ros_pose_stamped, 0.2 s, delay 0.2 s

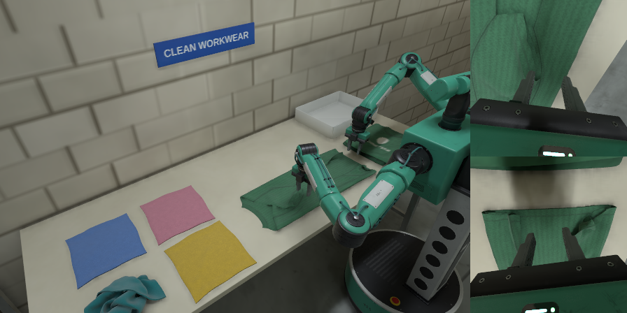R 410 66 85, 0 2 -100, -99 -15 0, 44. L 334 507 94, -1 0 -100, -99 -14 1, 44. Base. Camera -368 1295 1025, 69 -43 -58, -56 -83 -5
right_pose: {position: {x: 0.4096, y: 0.0661, z: 0.0853}, orientation: {x: -0.759, y: 0.651, z: 0.007, w: 0.006}}
right_gripper: {position: 0.0441}
left_pose: {position: {x: 0.3335, y: 0.5066, z: 0.0945}, orientation: {x: 0.756, y: -0.654, z: -0.004, w: 0.006}}
left_gripper: {position: 0.0443}
base: {forward: 0.0000, left: 0.0000, turn_left: 0.000}

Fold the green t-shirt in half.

right_pose: {position: {x: 0.3874, y: 0.0662, z: 0.0885}, orientation: {x: -0.820, y: 0.573, z: 0.008, w: 0.004}}
left_pose: {position: {x: 0.3836, y: 0.4458, z: 0.0997}, orientation: {x: 0.815, y: -0.579, z: -0.003, w: 0.004}}
base: {forward: 0.0000, left: -0.0001, turn_left: 0.000}
